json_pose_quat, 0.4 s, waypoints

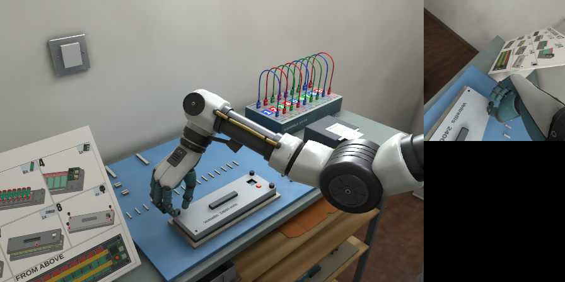R 596 -141 68, 0 0 -100, 34 94 0, 18, tips 15 31 125, 21 63 125, 3 64 125, -13 64 122, -28 66 109. Base. Camera 220 334 595, 45 -73 -51, -86 -51 -1
{"arm": {"position": [0.596, -0.141, 0.068], "rotation": [0.001, 0.173, 0.985, -0.001], "gripper": 0.018, "thumb": [0.015, 0.031, 0.125], "index": [0.021, 0.063, 0.125], "middle": [0.003, 0.064, 0.125], "ring": [-0.013, 0.064, 0.122], "little": [-0.028, 0.066, 0.109]}, "base": [0.000, 0.000, 0.000]}

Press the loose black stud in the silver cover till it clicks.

{"arm": {"position": [0.586, -0.152, 0.072], "thumb": [0.015, 0.030, 0.125], "middle": [0.003, 0.063, 0.125]}}
